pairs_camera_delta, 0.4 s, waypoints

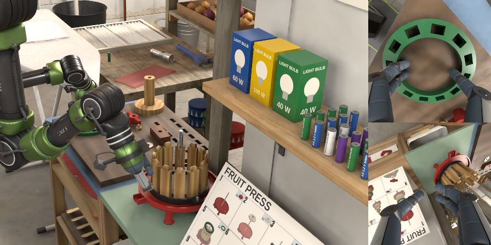R -89 136 1351, 30 58 76, -29 -70 65, 22, tips 0 -20 145, 12 19 147, -12 19 146. L -349 -6 2033, -3 89 45, 43 -40 81, 80, tips 0 49 145, 12 -47 146, -12 -48 146. Base. Camera 1773, 3 -89 -46

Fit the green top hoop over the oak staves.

R: position x=+0 y=+0 z=+0 rotation rx=-0.1 ry=-0.6 rz=-0.2 grip=-1 thumb thumb_x=+0 thumb_y=+0 thumb_z=+0 index index_x=+0 index_y=+0 index_z=+0 middle middle_x=+0 middle_y=-1 middle_z=+0 | L: position x=+0 y=+1 z=+0 rotation rx=+0.2 ry=-0.4 rz=-0.6 grip=+28 thumb thumb_x=+0 thumb_y=+11 thumb_z=+0 index index_x=+0 index_y=-20 index_z=-1 middle middle_x=+0 middle_y=-15 middle_z=+0 | base forward=+0 left=+0 turn_left=+0.0
